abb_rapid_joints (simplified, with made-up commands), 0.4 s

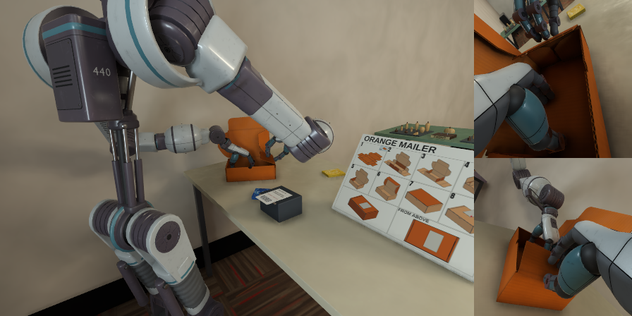R joints 48 23 -35 54 107 -87 -93, 697 -112 103, -9 51 -85, -14 84 52, 23, tips 25 41 151, 30 84 154, 6 84 154. L joints 40 33 -56 95 39 -53 10, 639 49 22, 2 1 -100, -77 64 -1, 76, tips 20 -9 153, 29 -106 154, 6 -104 154. Torso joints 572. Base. Camera -433 -581 481, 82 50 -29, 50 -86 -9
T_ROB_R: MoveAbsJ [48.5,23.3,-34.8,54.1,107.4,-86.9,-93.5], v10, fine, tool0;
T_ROB_R: g_MoveTo 22.9;
T_ROB_R: Set_thumb [24.7,40.9,151.1];
T_ROB_R: Set_index [30.0,84.1,154.3];
T_ROB_R: Set_middle [5.7,84.2,154.3];
T_ROB_L: MoveAbsJ [40.0,33.2,-56.4,95.3,38.6,-53.2,10.5], v10, fine, tool0;
T_ROB_L: g_MoveTo 75.6;
T_ROB_L: Set_thumb [20.2,-8.9,152.7];
T_ROB_L: Set_index [28.6,-105.9,154.3];
T_ROB_L: Set_middle [6.1,-104.0,154.3];
Set_torso [571.6];
Set_base [0.0,0.0,0.0];

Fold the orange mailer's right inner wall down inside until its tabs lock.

T_ROB_R: MoveAbsJ [56.9,19.0,-41.9,45.7,100.8,-96.3,-101.2], v100, fine, tool0;
T_ROB_R: g_MoveTo 62.8;
T_ROB_R: Set_thumb [16.6,6.7,153.2];
T_ROB_R: Set_index [30.0,91.5,154.3];
T_ROB_R: Set_middle [5.8,89.6,154.4];
T_ROB_L: MoveAbsJ [39.9,32.9,-56.8,94.1,38.3,-52.1,9.7], v60, fine, tool0;
T_ROB_L: g_MoveTo 72.4;
T_ROB_L: Set_thumb [21.0,-11.5,153.6];
T_ROB_L: Set_index [29.4,-103.9,154.0];
T_ROB_L: Set_middle [6.0,-104.7,154.8];
Set_torso [568.2];
